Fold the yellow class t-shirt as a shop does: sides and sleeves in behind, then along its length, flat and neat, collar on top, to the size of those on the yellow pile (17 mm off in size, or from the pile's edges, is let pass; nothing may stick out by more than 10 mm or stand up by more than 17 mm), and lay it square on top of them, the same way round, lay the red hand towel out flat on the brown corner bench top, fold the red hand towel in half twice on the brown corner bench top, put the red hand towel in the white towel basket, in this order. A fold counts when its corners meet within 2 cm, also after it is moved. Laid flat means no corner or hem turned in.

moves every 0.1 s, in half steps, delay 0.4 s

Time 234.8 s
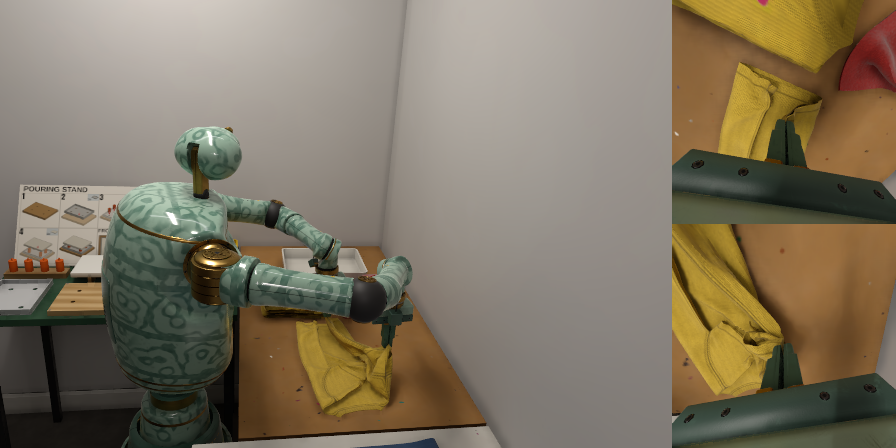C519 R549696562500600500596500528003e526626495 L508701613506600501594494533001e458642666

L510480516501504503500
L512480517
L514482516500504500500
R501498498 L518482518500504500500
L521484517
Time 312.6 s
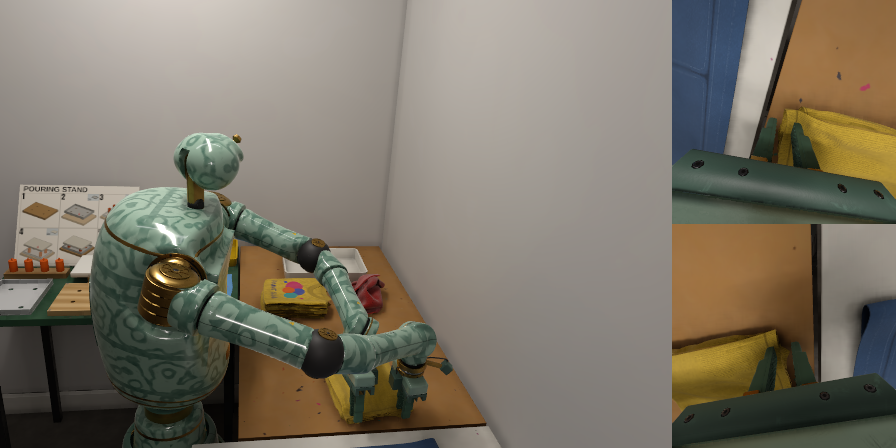C519 R558714520498600509528509404022e506641469 L532713514505598483472518594022e497641585

R492464521 L495464520
R492470521e503492508 L495468520
R494476517 L493476519
R495486511 L495486511
hold
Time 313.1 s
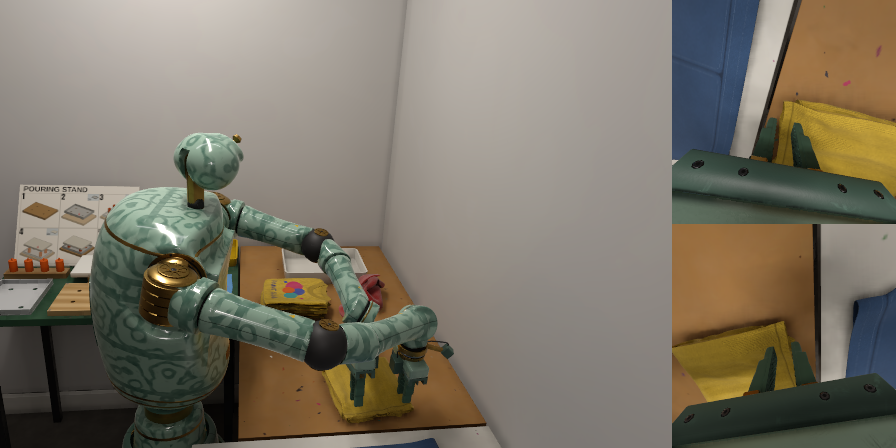C519 R557703523498600509528509404022e507636469 L531703517505598483472518594022e499635591

hold
hold
hold
B500500501
L500500500 B500501508
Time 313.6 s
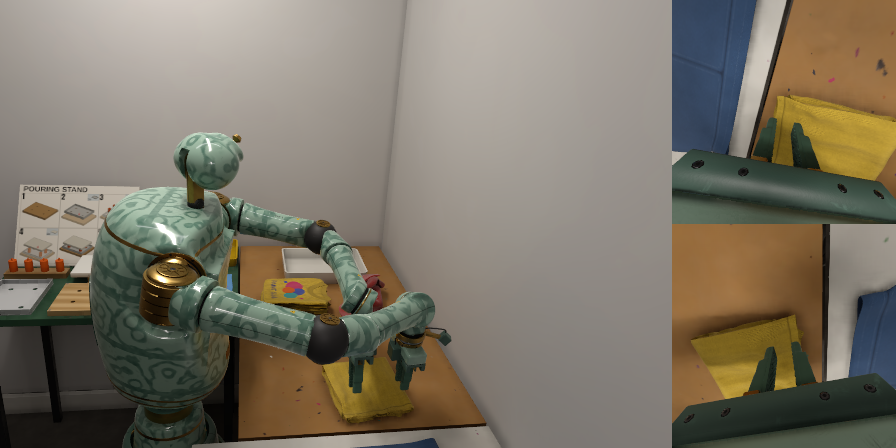C519 R556699526498600509528509404022e507635470 L530698520505598483472518594022e500632594

B501503521
B501505537
B502507551
B502508561
B502509567
B502510570
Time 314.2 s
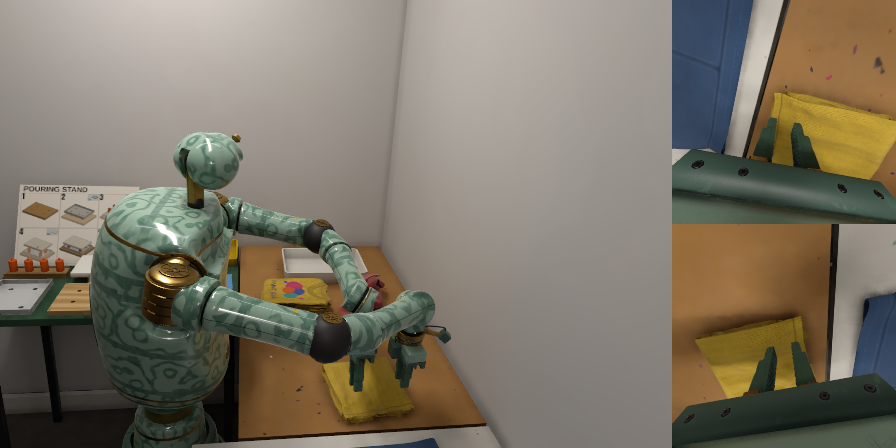C519 R556699530497600509531509405022e509635473 L530698524505598483469517594022e498632597

B502510570
B501509566
B501508558
B501506548
B501504533
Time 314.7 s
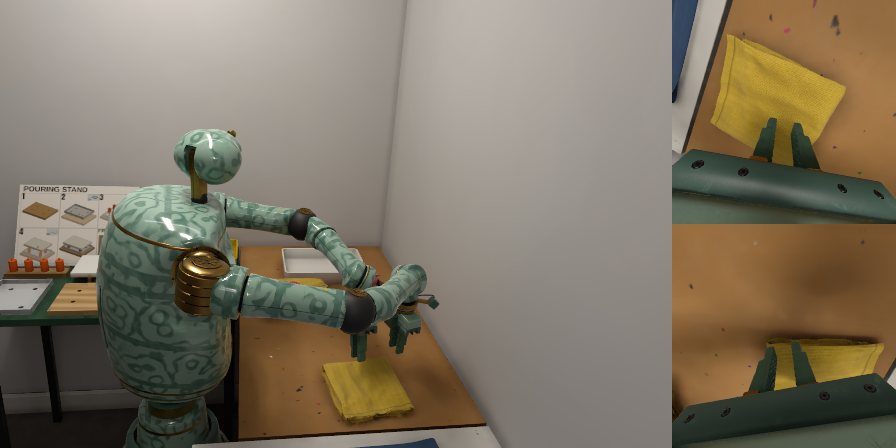C519 R554699574495600508554509416022e524635510 L531698561509598485446518583022e479632626

B501502518
hold
hold
hold
hold
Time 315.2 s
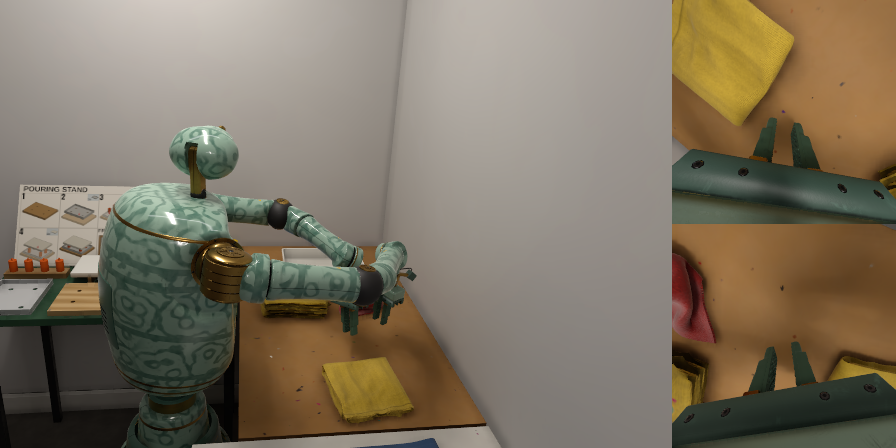C519 R546699602494600506568509427022e528635530 L526698585512598486433518572022e466632638

hold
R498498499500498500500 L497500496500502500500
R499498497500496500500 L496500494500504500503
R501498498498494499500 L493498488500506500500
R500498500499490497500 L490498484500508500500
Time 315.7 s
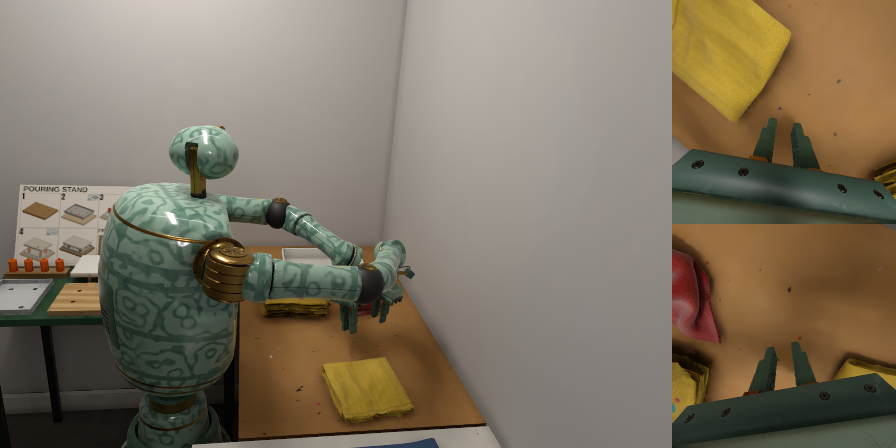C519 R546699603494600507568509427022e528635531 L525699586512598487432518571022e465632639

R498498499499486497500 L489500481500510500500
R500498496497484496503 L487500476500514500504
R497498496496482498500 L485500472500516500500
R497498496496478498500 L483500471501516498500
R500498496496476496500 L484500470501518498500
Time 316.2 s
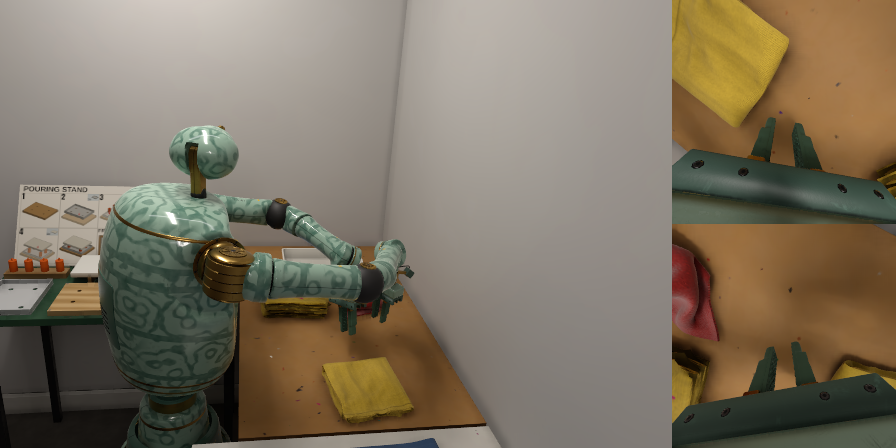C519 R546699603495600506573508432022e528634531 L524699584511598486436518575025e466633638

R500498496496474496500 L482500469500518500505
R498498495495472497500 L483500467500518500500
R498498495495470497500 L483502467500518500500
R498496495495468497500 L484502470500518500500
R498496495494466499503 L483500471500518500504
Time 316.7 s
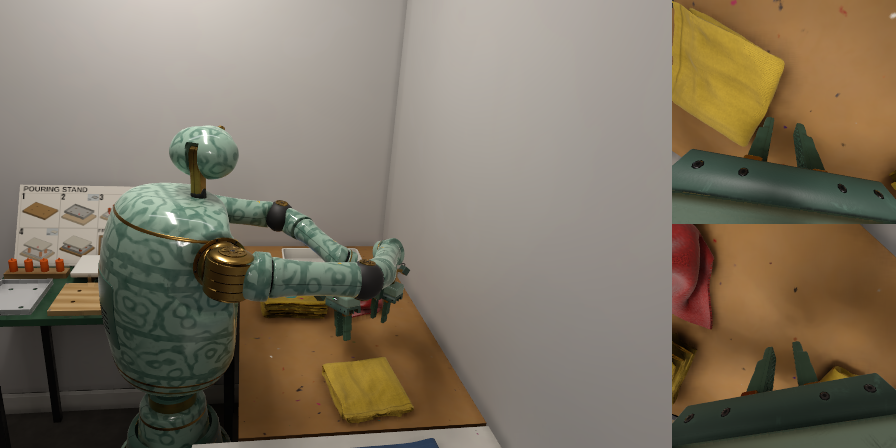C519 R546699602496600502584504445025e528632532 L521699577509598485447517583029e466634635

R498498495496466500500 L485500472498516499500
R499498493494466499500 L486500475498514499500
R500498491494464499500 L488500479500512500500
R499498493494462499500 L490498484500510500500
R499498493494462499500 L493500488500506500500
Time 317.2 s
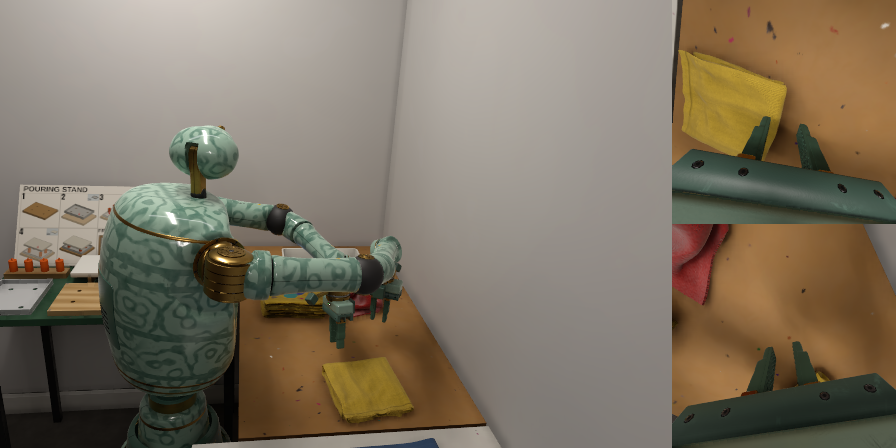C519 R546699601499600496597500475028e527630534 L516700568506599484463517591038e468635630

R499498493493464501503 L495500491500504500503
R499496493495464502500 L497500496
R497496492495462502500
R498498490494462504500 L498498499
R498498490494464504500
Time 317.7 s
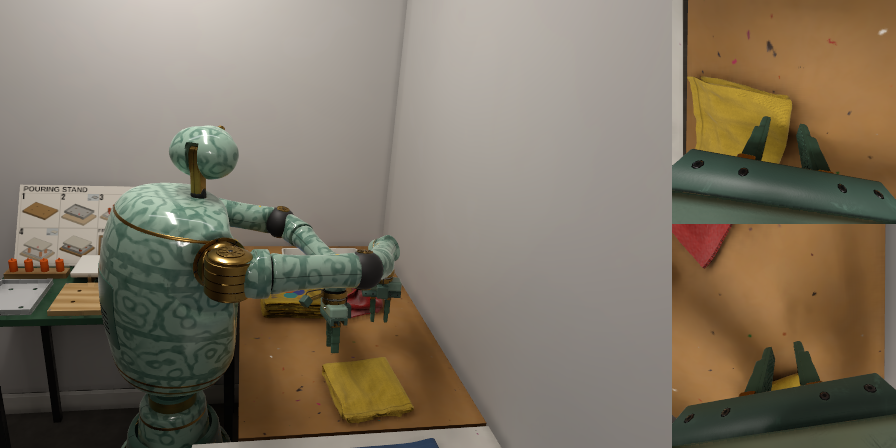C519 R546699599502600491600499506028e527627536 L514700563505598483471517594038e468636628

R500498491495466502500
R500498491495466502503
R500498491496468504500
R497498492496468504500
R498500490496470503500
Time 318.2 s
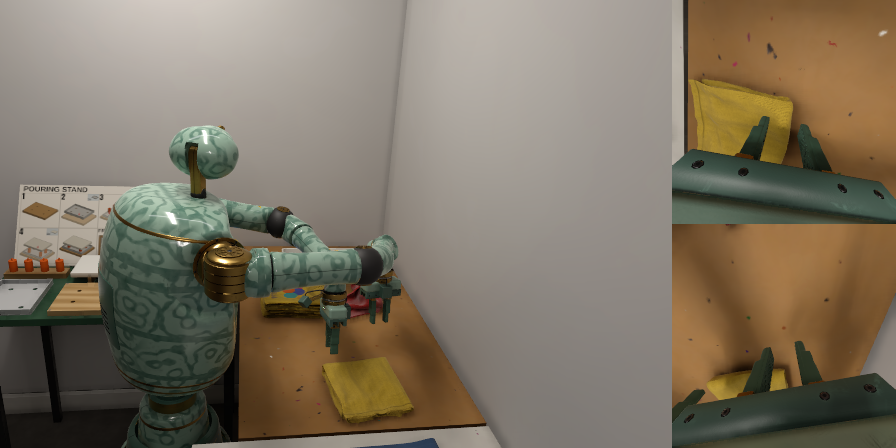C519 R546698597503599486592502540031e527625536 L514700563504598483472517594041e468636628

R498498490498472504500
R499498488497472505500
R499500488497472505500
R498500486497472505500
R498500481500470504503
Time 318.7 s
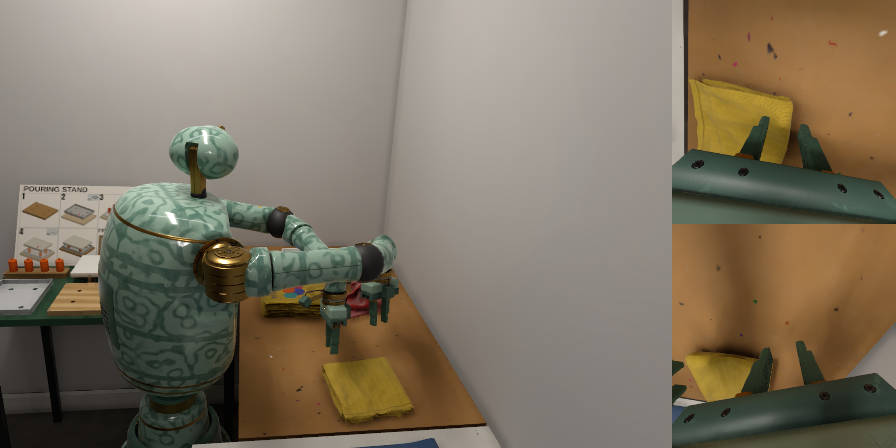C519 R546698594505599484573507568034e527623535 L514700563505598483472517594041e468636628

R498500477500468504500
R497500474497468505500
R497502474497468505500
R499502475497468505500
R498502472497468505500
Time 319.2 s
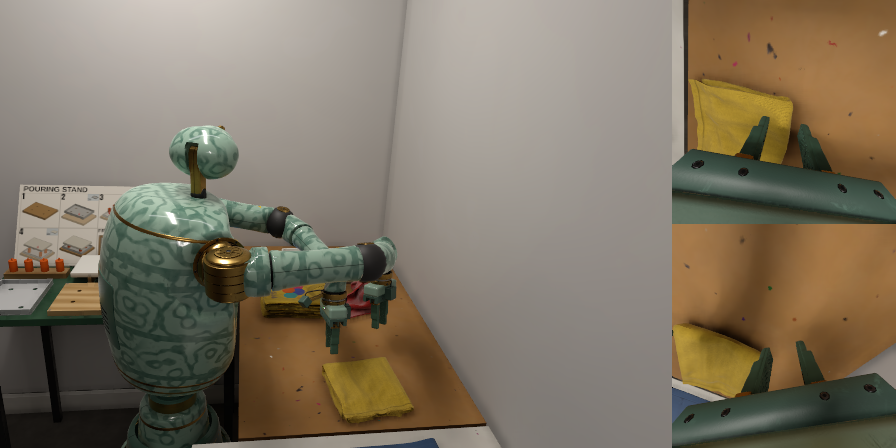C519 R546698591505599484554511583035e528622532 L514700563505598483472517594041e468636628

R496502471499468506500
R496502471499468506500
R499502470497470505503
R498502472497472505500
R497502474497472505500
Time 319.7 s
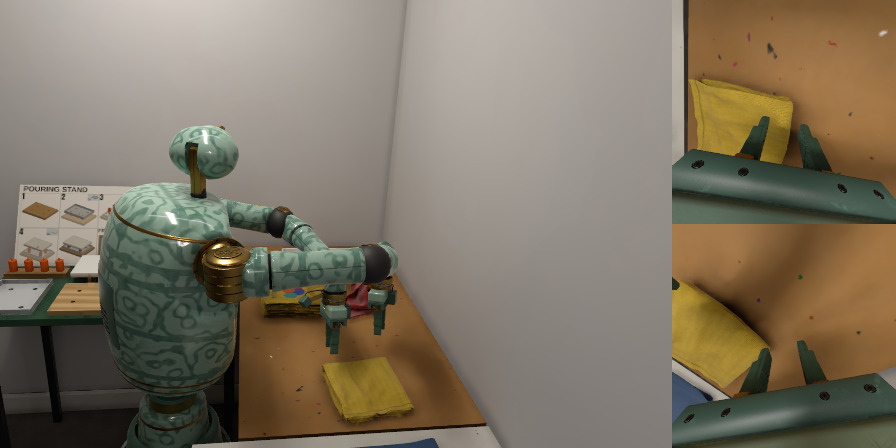C519 R546699584505598483525515596037e530620526 L514700563504598483472517594041e468636628

R497502474498474504500
R496502476498476504500e503504475
R497500479498478504500e503504477
R499502479498482504500e502498483
R499500484498484504500
